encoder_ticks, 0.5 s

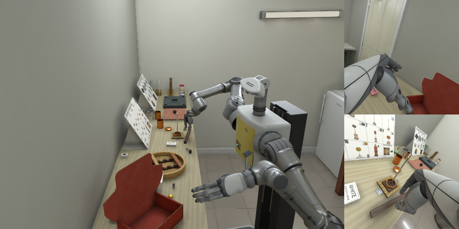R joints 104 138 -113 138 -125 82 -79, 289 -560 97, 9 1 -100, 24 -97 2, 12, tips 15 30 134, 16 71 136, 7 47 80, -11 43 71. L joints -10 62 51 129 -113 63 -107, 479 432 309, 70 -51 -50, -69 -67 -28, 104, tips 9 10 133, 25 -112 135, 6 -113 135, -11 -113 131. Torso joints 675. Base. Camera 752 1268 948, -18 -91 -37, -98 20 -2
3227,3620,760,3621,621,2981,1145,12,15,30,134,16,71,136,7,47,80,-11,43,71,1930,2753,2625,3519,768,2766,831,104,9,10,133,25,-112,135,6,-113,135,-11,-113,131,675,0,0,2048

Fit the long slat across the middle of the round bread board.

2936,3719,825,3561,607,2452,989,12,16,30,134,16,71,136,7,46,80,-11,43,71,1930,2753,2624,3519,767,2766,832,104,9,10,133,25,-112,135,6,-113,135,-11,-113,131,675,0,0,2048
